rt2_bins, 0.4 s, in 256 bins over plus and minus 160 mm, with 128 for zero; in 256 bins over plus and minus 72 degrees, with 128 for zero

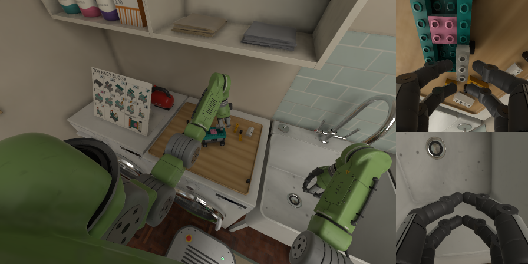R 493 -291 66, 0 0 -100, -100 7 0, 0, tips 18 -5 146, 18 8 146, -18 6 146, -18 -7 146. L 640 151 105, 9 -19 -98, 85 52 -2, 25, tips 18 21 146, 18 -20 146, -18 -14 146, -18 14 146. Base. Camera 104 55 684, 57 27 -77, 43 -90 1

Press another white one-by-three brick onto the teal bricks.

0 128 128 128 128 128 128 255 128 128 128 128 128 128 128 128 128 128 128 128 126 129 141 128 128 128 199 128 126 128 128 128 128 128 127 128 128 130 128 128 128 128
